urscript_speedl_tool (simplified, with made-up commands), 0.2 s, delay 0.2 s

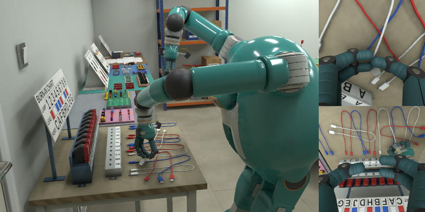R 17 288 1326, -18 98 -3, 12 -1 -99, 22, tips 0 -20 129, 12 19 131, -12 19 131. L -72 563 1178, 0 100 -1, 69 0 -72, 0, tips 0 7 129, 12 -6 130, -12 -6 130. Base. Camera 587, -1 29 96, 100 4 0

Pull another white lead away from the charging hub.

right: speedl(in_tool([0.000, 0.000, 0.000, 0.00, 0.00, 0.00]), a=5)
right: rq_move(211)
right: set_thumb([0.000, 0.000, 0.000])
right: set_index([0.000, 0.000, 0.000])
right: set_middle([0.000, 0.000, 0.000])
left: speedl(in_tool([0.012, 0.088, 0.026, 0.00, 0.00, -1.03]), a=5)
left: rq_move(255)
left: set_thumb([0.000, -0.006, -0.003])
left: set_index([0.000, 0.005, 0.000])
left: set_middle([0.000, 0.007, -0.002])
set_base([0.000, 0.000, 0.00])
